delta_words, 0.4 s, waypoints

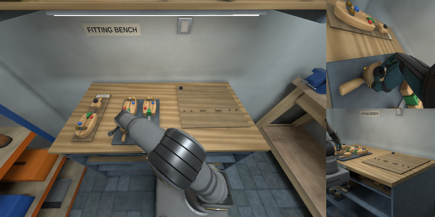R -224 569 350, 0 100 -2, -52 1 86, 14, tips 15 20 91, 14 56 91, 6 37 53. Base. Head 0 49. Camera 624, 0 76 65, 100 0 0

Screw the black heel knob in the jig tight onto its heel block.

R left 1 near 1 tipaway 1 cw 49 tipright 1 close 14t500507497i501491497m500500500 B500500500
